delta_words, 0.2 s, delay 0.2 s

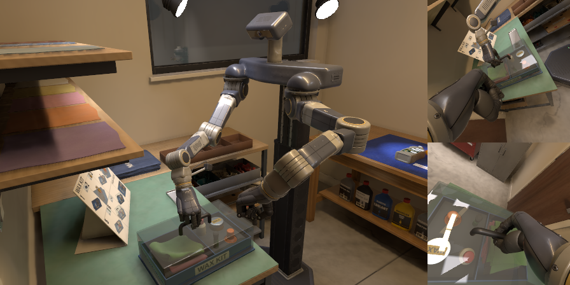R -85 646 897, 1 99 13, 32 12 -94, 0, tips 15 42 123, 23 49 125, 6 50 124, -10 44 56, -22 42 51. L 101 509 710, 0 100 0, 73 1 -68, 0, tips 21 -44 80, 18 -47 124, 6 -44 75, -10 -40 66, -22 -39 59. Base. Camera 1576, -1 35 94, 100 3 0

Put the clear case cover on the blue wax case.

R down 8 near 1 tipaway 0t501508497i499495498m500499499r500500500l500500500 L right 0t500500500i500499500m500500500r500500501l500500500 B500500500
